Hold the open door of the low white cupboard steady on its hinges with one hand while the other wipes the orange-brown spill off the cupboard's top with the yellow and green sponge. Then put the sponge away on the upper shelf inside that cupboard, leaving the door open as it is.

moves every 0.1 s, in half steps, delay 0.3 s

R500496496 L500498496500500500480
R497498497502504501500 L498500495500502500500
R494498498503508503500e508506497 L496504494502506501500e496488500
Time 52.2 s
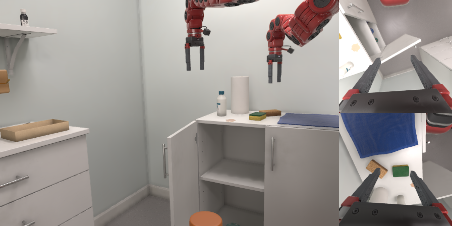C509 R644523621500600500424500435080e649461572 L533502577500600500424500435080e542431528

R488500497509516506500e508506497 L491510494503510503500e491490494
R482502497512522509500e536520484 L486518492505516504500
R475504497515530510500e547530478 L482524491506522507500
R472502500519538512500e555534475 L478528491508528507500
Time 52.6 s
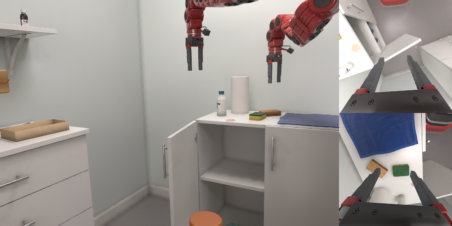C509 R643523621499600501422500437080e650461572 L533502577500600500423500436060e542431528

R468506498523540513500e552536473 L474534490510532508500
R466504499525542514500 L472538489510534506500
R466504499525544512500 L468540489512536507500
R466504499523544511500 L470542488512536507500
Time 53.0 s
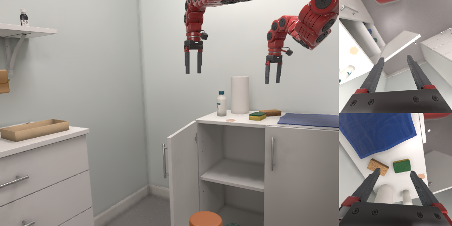C509 R639524622495599511412501452080e657465568 L530507576496600503415499447060e540432525

R467504502526544510500 L471542491512536507500
R470506501525544508500 L471540491512536507500
R470504501527544507500 L471538493513536505500
R470502501526544504500e497512481 L473538492513536505500e475514471
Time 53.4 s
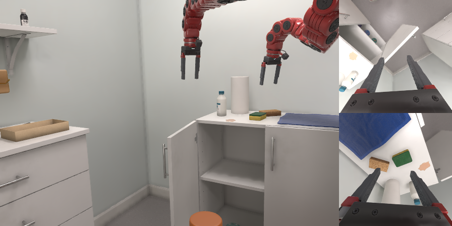C509 R634525622494597525404501473080e662469563 L525513575494599510407498464060e537436519

R472504500526544504500e467566480 L471540491514536503500e472516472
R471502502527542502500 L474542490514536503500
R471500503528544500500 L471540491514536503500
R474496505529544498500 L471540491514536503500
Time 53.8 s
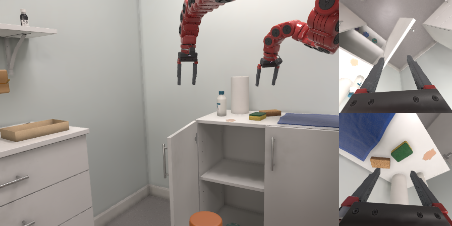C509 R630527622500592538400501496080e661472558 L521520574494598517402497482060e533438515

R472498500527544498500 L473540492514538503500
R477502499526544495500 L476540490514538501500
R477502497526544493500 L476540490514536501500
R477500499525544491500 L473538492514536501500
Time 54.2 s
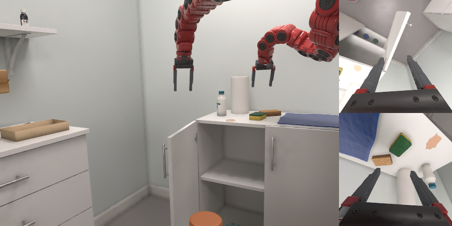C509 R626527623510586550402501519080e653480555 L516526573497597525400496500060e529443510

R477500497526544489500 L476540490513536499500
R477500497524544488500 L476538490513536499500
R478498496524542488500 L478534491512532498500
R481498494520540487500 L480530492511528500500
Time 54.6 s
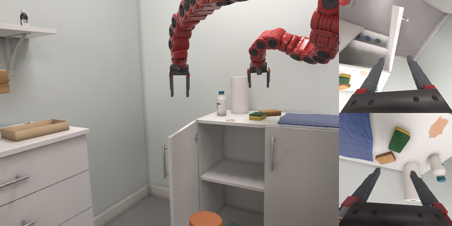C509 R622528623526578556409500541080e642484554 L513533573502595532402495519060e524450505

R483498493518534488500 L486524492509524499500
R488498493513526490500 L488518493506518500500
R491498494509516493500 L496514494504512500500
L498508495
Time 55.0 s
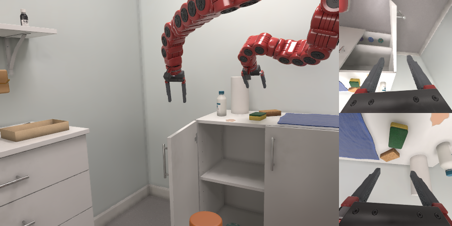C509 R619529623543570558420500560080e628486552 L509538572508593536406494535060e520457502

hold
hold
hold
hold
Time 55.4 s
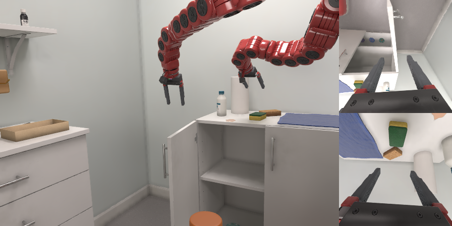C509 R618529623549566557424500565080e622487551 L508540571510592538408494539060e519460501

hold
hold
R501496496 L503494497
L503492497
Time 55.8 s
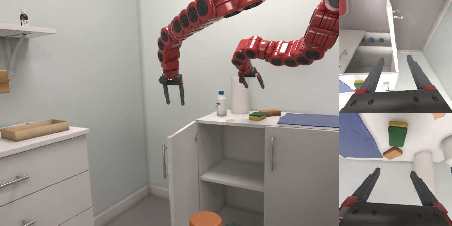C509 R618529623549566557424500565080e621487551 L508540571510592538408494539060e519460501

hold
hold
hold
hold
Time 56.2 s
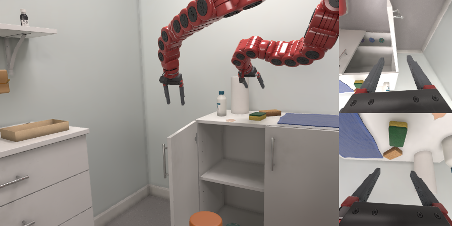C509 R618528623549566557424500565080e622487551 L509539571510592538408494539060e519460501

R501502498 L501502496
R501512498e493512502 L501514496e499524502
R501530498e493530502 L501532496e500540504
R501550498e494546500 L503552499e500556504
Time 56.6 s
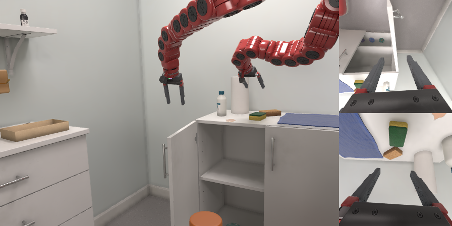C509 R618528623549566557424500565080e622487551 L509539571510592538408494539060e519460501

R503562499e494558500 L502562501e500564506
R503564499e494562500 L502564501e500566506
R503560499e494560500 L503558499e500564504
R503552499e494556500 L501550496e499558502
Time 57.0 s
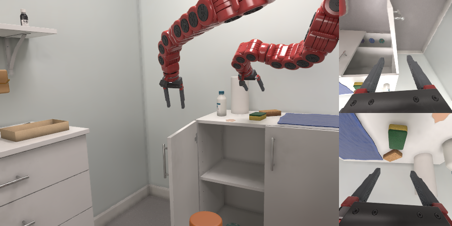C509 R618535623549566557424500565080e621492551 L508546571510592538408494539060e520466501

R503548499e493552502 L501548496e499554502
R503546499e493552502 L501546496e499554504
R501546498e493550502 L503546499e499552504
R501548498e495552502 L503548499e499554504
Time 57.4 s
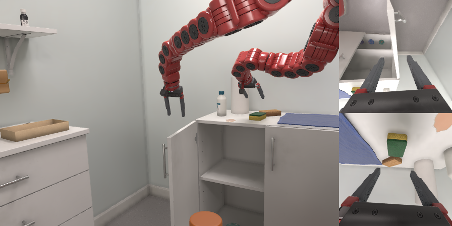C509 R618544623549566557424500565080e621501551 L509555571510592538408494539060e520475501

R501544498e495550502 L501542498e497552501
R503530497e497540503 L501530498e497540501
R503514499
hold
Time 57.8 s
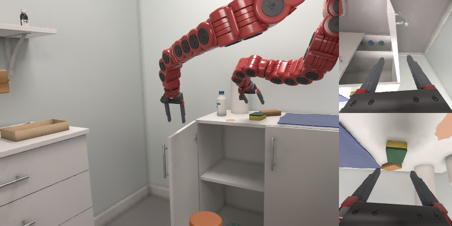C509 R618551623549566557424500565080e621509551 L509563571510592538408494539060e520482501

hold
hold
R506510502 L501510498
R512522509 L501524498
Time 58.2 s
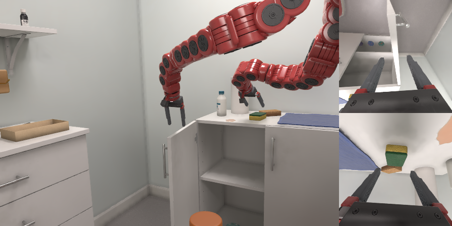C509 R618553623549566557424500565080e622512551 L509565571510592538408494539060e519485501

R521542517 L500544500
R529558524 L499560502
R529564524 L497570501500500500500
R524560520 L498572499
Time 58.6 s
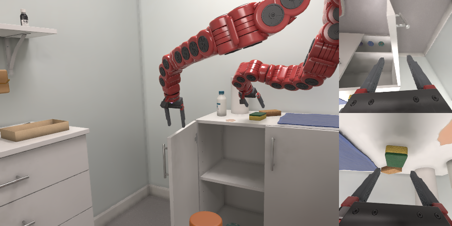C509 R619556624549566557424500565080e622513551 L509567571510592538408494539060e520487502

R517552516500498500500 L498564499
R513540511 L498550499
R509526506 L501532498
hold
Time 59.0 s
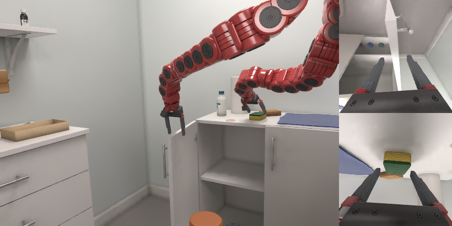C509 R623566628549566557424500565080e622517551 L508578572511592537408495540060e521496504

hold
R500498500500500500464 L501500496500500500460
R500498500 L501498496500500500460
L501498498500500500460
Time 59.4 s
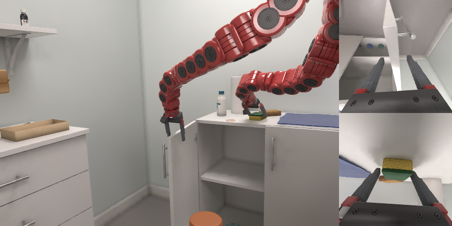C509 R624569629549566557424501565080e622519551 L508583572511592538408494540060e522499505

L501498498500500500460
hold
L501496496
hold
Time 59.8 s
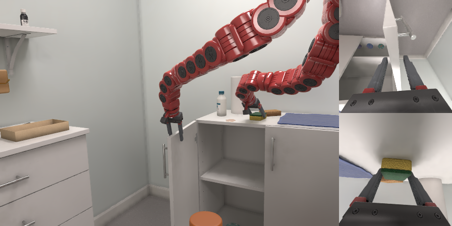C509 R624569629549566557424501565050e622518551 L508583572511592537408494540027e522499506

hold
L501496496501500503494
hold
L499496497501500503500
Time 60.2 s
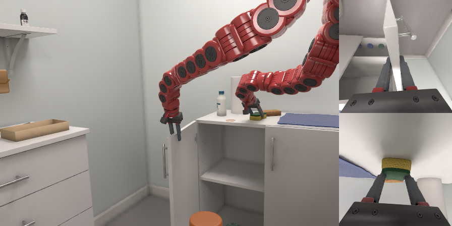C509 R624569629549566557424501565045e622518551 L508583572511592537408495540020e522499506

hold
hold
hold
R501482498
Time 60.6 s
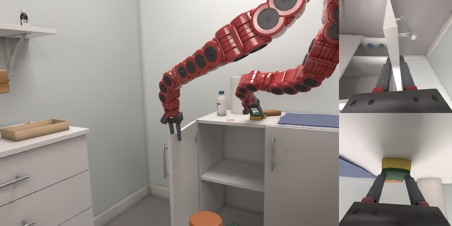C509 R624569629549566557424501565045e622518551 L508583572512592537408496540019e522499506

R495466496500498500500
R466456489500490500500
R433458478502482501500
R399472468502474501500
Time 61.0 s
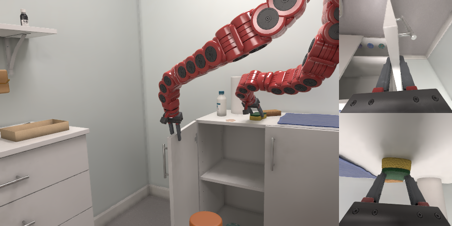C509 R624568629549566557424501565045e622518551 L508583572512592537408496540019e522499506

R377484464501468503500
R379504463500470500500
R393520466500472500500
R423536476
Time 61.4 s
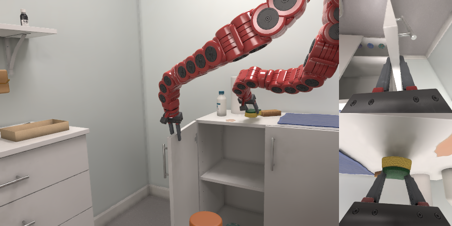C509 R612563625542566563417500556045e620517549 L508583572512592537408496539019e522499506

R457542485
R483534493
hold
R498506495499498502500
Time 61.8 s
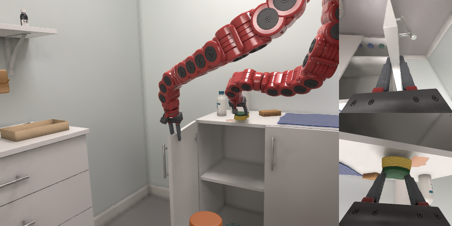C509 R598567621534566567411500546045e613520545 L508583572512592537408496540019e522499506

hold
R499502497
hold
R497502501
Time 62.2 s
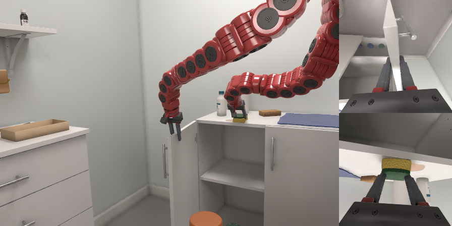C509 R597569621534566567411500545045e613521544 L508583572512592537408496539019e522499506

R485504516
R470508533
R451508547 L499496497
R439506555e377460507
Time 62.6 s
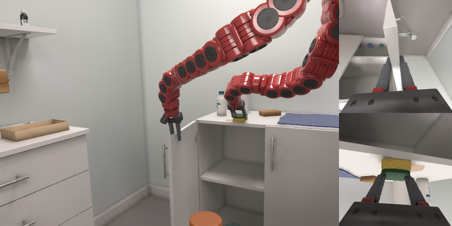C509 R597570622534566567411500545045e612521544 L508583572512592537408496539019e522499506

R428506551499500502500e357444512
R424506545e357430525
R421504537e376426537
R422502527 L498496499
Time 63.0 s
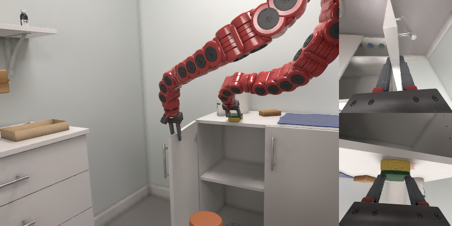C509 R590570630535566567411500546045e596516545 L508583572512592537408496539019e522499506

R438498514499494502500
R467498497
R505502476
R535502460e549542457 L497496497
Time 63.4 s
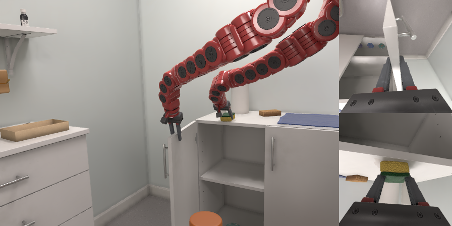C509 R579571635535566567411501546046e580507550 L508583572512592537408496539019e522499506

R558500452
R569496452
R577496453
R575498457e620538500 Le501502496
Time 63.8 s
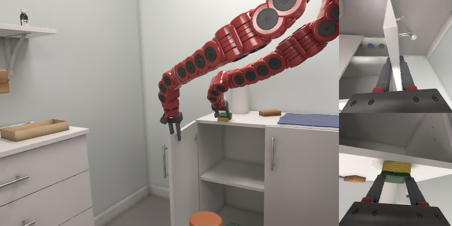C509 R581571631533566567411500545046e585511545 L508583572512592537408496540019e522499506

R568502465 L501496498
R551502479
R523502501
R496500522
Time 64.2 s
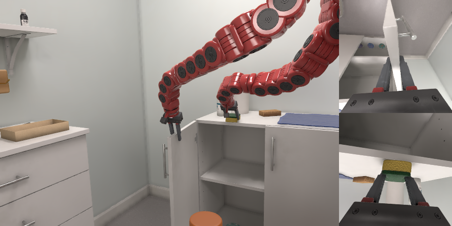C509 R591570624533566567411499545045e605519544 L508583572512592537408496540019e522499506

R471502540e414474505 L496496499
R448500550e379458508
R435504550e360442516 L496496499
R423504543e362430529
